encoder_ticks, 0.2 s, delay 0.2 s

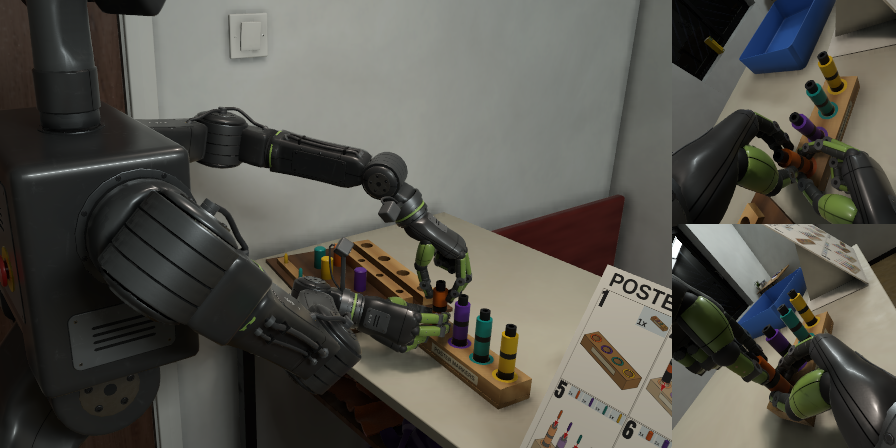R joints 45 -14 -77 49 147 98 4, 594 19 821, 96 0 -28, 0 -100 0, 17, tips 16 30 124, 23 62 124, 8 62 125, -10 43 56, -22 42 51. L joints 81 22 -92 73 77 -46 12, 600 22 865, 0 0 -100, -73 69 0, 18, tips 15 -31 124, 24 -64 126, 6 -64 125, -10 -43 56, -22 -41 51. Torso joints 389. Base. Camera -164 -784 1405, 53 77 -36, 83 -56 2
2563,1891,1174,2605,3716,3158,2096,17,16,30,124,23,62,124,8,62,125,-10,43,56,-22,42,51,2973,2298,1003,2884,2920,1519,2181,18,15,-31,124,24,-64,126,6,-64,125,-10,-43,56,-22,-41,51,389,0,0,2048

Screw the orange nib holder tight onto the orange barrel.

2562,1891,1174,2606,3716,3158,2096,2,19,60,112,22,50,120,6,48,118,-11,43,56,-22,42,51,2924,2221,1134,2641,3221,1360,1497,3,16,-47,119,23,-55,123,6,-56,122,-10,-43,56,-21,-41,51,389,0,0,2048
